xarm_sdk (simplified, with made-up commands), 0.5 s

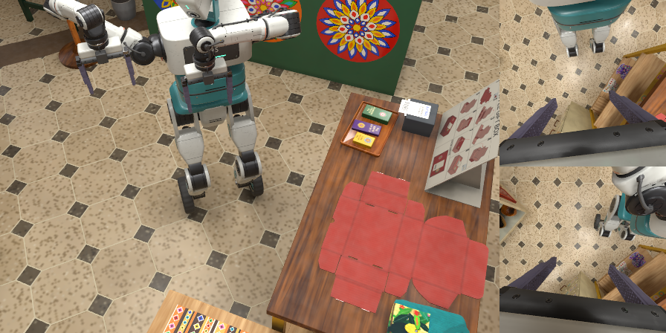R 247 -365 1188, 0 0 -100, 0 100 0, 128. L 366 -65 1124, 0 0 -100, 0 100 0, 128. Base. Camera 1518 -242 2233, -60 16 -78, 28 96 -2
right.set_servo_cartesian([246.8, -364.9, 1188.1, 179.9, 0.2, -180.0])
right.set_gripper_position(850)
left.set_servo_cartesian([365.9, -64.7, 1123.6, 179.8, 0.1, -180.0])
left.set_gripper_position(850)
base.move(0.0, 0.0, 0.0)

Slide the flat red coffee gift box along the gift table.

right.set_servo_cartesian([248.1, -364.2, 1188.2, 180.0, 0.0, -180.0])
left.set_servo_cartesian([367.1, -63.0, 1123.6, 180.0, 0.0, -180.0])
base.move(35.4, -0.7, -2.3)
